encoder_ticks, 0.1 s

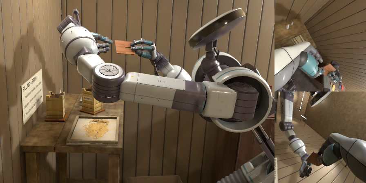R joints 19 47 48 134 157 -36 -114, 509 -370 1184, 89 42 14, -39 60 70, 0, tips 21 48 153, 30 65 155, 6 67 154. L joints 130 4 -69 67 136 -79 65, 640 -315 1207, -91 -40 -13, -38 64 67, 21, tips 21 -37 153, 30 -79 154, 6 -78 154. Torso joints 285. Base. Camera 446 1395 1444, 2 -96 -27, -100 -3 4
2267,2585,2596,3572,3834,1635,747,0,21,48,153,30,65,155,6,67,154,3530,2094,1265,2813,3598,1145,2788,21,21,-37,153,30,-79,154,6,-78,154,285,0,0,2048

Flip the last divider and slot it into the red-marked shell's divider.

2267,2584,2594,3572,3833,1635,746,0,26,81,138,28,39,142,6,60,151,3523,2097,1267,2827,3596,1160,2795,21,21,-37,153,29,-79,154,6,-78,154,285,0,0,2048
